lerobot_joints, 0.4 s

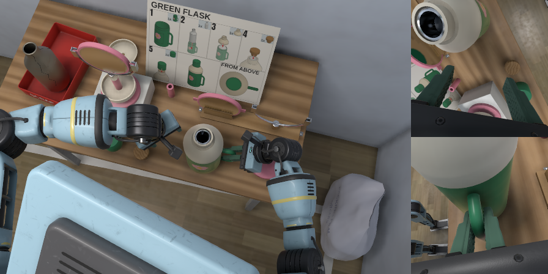R joints 50 22 -36 67 -98 79 -77, 514 -116 852, -5 73 -69, 100 7 -1, 14. L joints 99 26 -91 100 -101 80 -59, 478 62 1016, 18 -9 -98, -69 70 -20, 70. Torso joints 502. Base. Camera 205 -124 2024, 28 7 -96, 25 -97 0
{"right_j1.pos": 49.5, "right_j2.pos": 22.0, "right_j3.pos": -36.0, "right_j4.pos": 67.4, "right_j5.pos": -97.8, "right_j6.pos": 78.8, "right_j7.pos": -76.7, "right_grip.pos": 12, "left_j1.pos": 99.0, "left_j2.pos": 25.7, "left_j3.pos": -91.4, "left_j4.pos": 100.4, "left_j5.pos": -101.3, "left_j6.pos": 80.1, "left_j7.pos": -59.4, "left_grip.pos": 64, "t1.pos": 502.5, "forward.pos": 0.0, "left.pos": 0.0, "turn_left.pos": 0.0}

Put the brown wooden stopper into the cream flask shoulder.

{"right_j1.pos": 49.5, "right_j2.pos": 22.0, "right_j3.pos": -35.9, "right_j4.pos": 67.3, "right_j5.pos": -97.7, "right_j6.pos": 78.8, "right_j7.pos": -76.9, "right_grip.pos": 0, "left_j1.pos": 87.9, "left_j2.pos": 38.9, "left_j3.pos": -90.3, "left_j4.pos": 113.4, "left_j5.pos": -119.0, "left_j6.pos": 72.1, "left_j7.pos": -13.1, "left_grip.pos": 64, "t1.pos": 502.5, "forward.pos": 0.0, "left.pos": 0.1, "turn_left.pos": 0.0}
